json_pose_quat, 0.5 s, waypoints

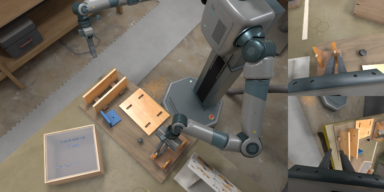R 737 -240 194, 5 50 -87, -10 87 49, 36. L 599 412 63, 45 22 -86, 43 -90 0, 11. Base. Camera 772 588 1254, -18 -39 -90, -93 38 2
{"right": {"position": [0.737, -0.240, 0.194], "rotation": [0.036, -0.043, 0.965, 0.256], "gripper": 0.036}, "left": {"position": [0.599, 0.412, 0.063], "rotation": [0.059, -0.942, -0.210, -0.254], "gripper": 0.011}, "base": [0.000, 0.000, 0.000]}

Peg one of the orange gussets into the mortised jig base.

{"left": {"position": [0.611, 0.325, 0.111], "rotation": [0.057, -0.943, -0.206, -0.253], "gripper": 0.000}}
